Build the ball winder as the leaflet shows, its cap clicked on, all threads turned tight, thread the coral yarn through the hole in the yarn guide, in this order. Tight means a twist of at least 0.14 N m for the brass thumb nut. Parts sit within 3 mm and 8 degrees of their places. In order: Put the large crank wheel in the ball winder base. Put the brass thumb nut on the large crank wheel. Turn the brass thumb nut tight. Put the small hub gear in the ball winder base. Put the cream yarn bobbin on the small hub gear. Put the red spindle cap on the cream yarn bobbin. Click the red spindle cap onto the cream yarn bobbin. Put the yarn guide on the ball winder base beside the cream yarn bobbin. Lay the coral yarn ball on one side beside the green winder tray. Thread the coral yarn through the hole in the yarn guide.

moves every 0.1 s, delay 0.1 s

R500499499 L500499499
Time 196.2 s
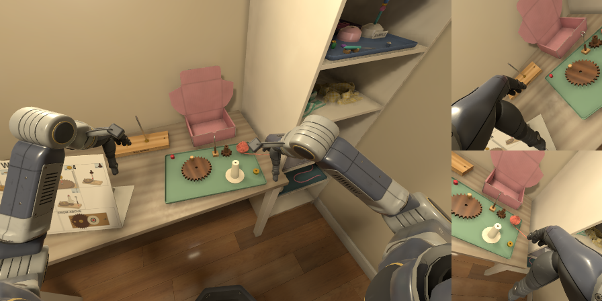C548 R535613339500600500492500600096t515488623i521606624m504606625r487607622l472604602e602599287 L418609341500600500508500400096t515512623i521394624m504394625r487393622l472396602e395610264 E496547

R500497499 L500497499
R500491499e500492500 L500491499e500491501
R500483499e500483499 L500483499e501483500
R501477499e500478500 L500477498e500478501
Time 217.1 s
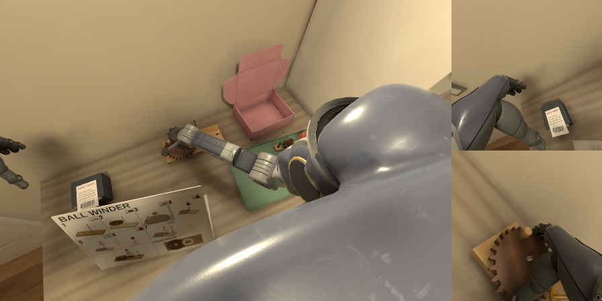C562 R445692354498600500433498575096t519469613i521623613m505625615r488622612l472608600e532628297 L374604292500600500555500416096t515512623i521394624m504394625r487393622l472396602e391605213 E467562

Rt496495493i500506493m499505494r499507494
Rt500499499i501499501m500501500
R501498499m500499502l499504495
R501494499t502500501l499504495
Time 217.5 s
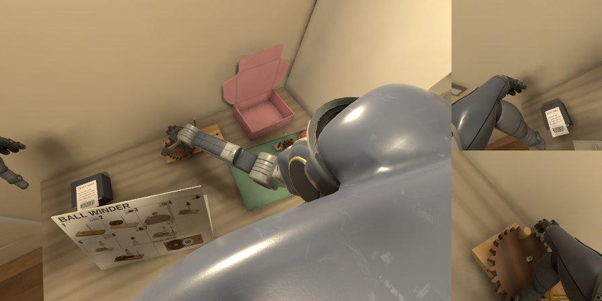C562 R445692354498600500433498575096t514463605i521632605m504632607r487631604l471621588e532628297 L374604291500600500555500416096t515512623i521394624m504394625r487393622l472396602e391605213 E467562

R501488499e503499504
R501481499i500499501
R501478499
R501481499
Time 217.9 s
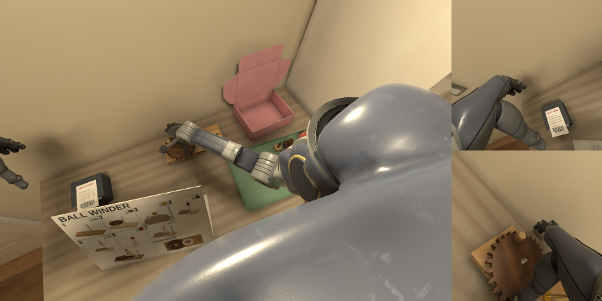C562 R445685354497600500434498575096t515464606i521630607m504631608r487631604l470624585e533628297 L374604291500600500555500416096t515512623i521394624m504394625r487393622l472396602e391605213 E467562

R501488500
R501495500
hold
hold
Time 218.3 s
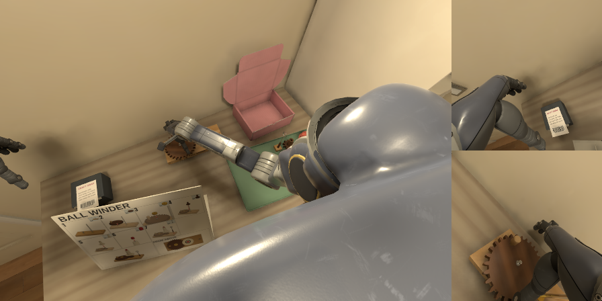C562 R445681354498600500434498575096t515464606i521630607m504631608r487631604l470624585e533628297 L374604292500600500555500416096t515512623i521394624m504394625r487393622l472396602e391605213 E467562

Rt500501501i500499501m500499501
Rt500505505i501494506m501496504r500491505l499500500
Rt502512511i502488511m501489510r499454511l501482514
Rt501518514i502481514m502482514r501419489l505440517
Rt501519512i501482512m502480513r502424465l509420489
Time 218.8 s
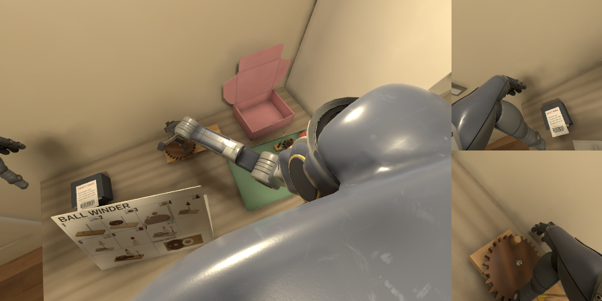C562 R445681354498600500433498575096t516471614i523622615m505624615r486602614l470613595e533628297 L374604291500600500555500416096t515512623i521394624m504394625r487393622l472396602e391605213 E467562

Rr504457456l507438460
Rt499507503l505473462
Ri500498501l501496482
hold
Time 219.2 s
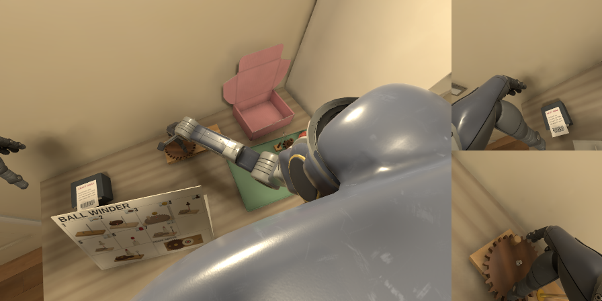C562 R445681354498600500434498575096t516487623i523606624m507607625r490541571l478539565e533628297 L374604291500600500555500416096t515512623i521394624m504394625r487393622l472396602e391605213 E467562

R502493497t499508501i500491501m500491500r500500496l500501495
R505481492t499514501i500488501m500487500
R509468487t500515501i500487500m500488500
R512458483t500510501i501489500m500488500
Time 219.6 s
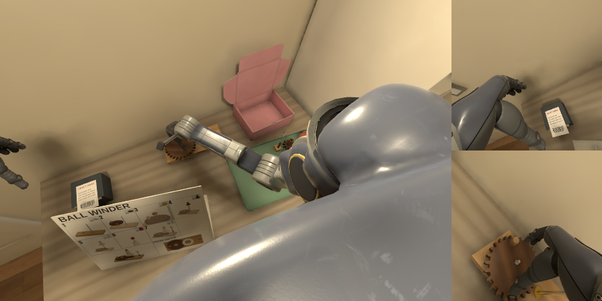C562 R446676352498600500433498575085t515496624i523595626m507597625r490540567l478539560e534629296 L374604291500600500555500416096t515512623i521394624m504394625r487393622l472396602e391605212 E467562

R514451481t500505500i501488500m500488500
R516449480i500488500m500488500
R522452480t500501498i500488500m500488500
R532459481499501500500t500509499i500489500m500488500
